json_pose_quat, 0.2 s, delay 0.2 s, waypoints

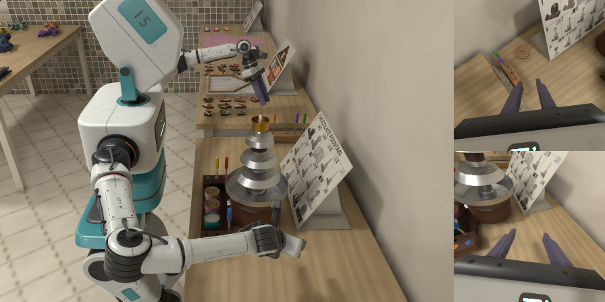R 530 -265 136, 39 66 -64, 86 -50 0, 74. L 536 516 233, 38 -21 -90, -48 -88 0, 37. Base. Camera 336 -1056 910, 1 86 -51, 100 -2 0
{"right": {"position": [0.530, -0.265, 0.136], "rotation": [0.210, -0.785, -0.453, -0.366], "gripper": 0.074}, "left": {"position": [0.536, 0.516, 0.233], "rotation": [0.058, 0.944, -0.240, 0.219], "gripper": 0.037}, "base": [0.000, 0.000, 0.000]}

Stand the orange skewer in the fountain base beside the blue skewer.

{"right": {"position": [0.529, -0.264, 0.136], "rotation": [0.214, -0.784, -0.455, -0.366]}, "left": {"position": [0.579, 0.557, 0.193], "rotation": [0.041, 0.954, -0.184, 0.232]}}
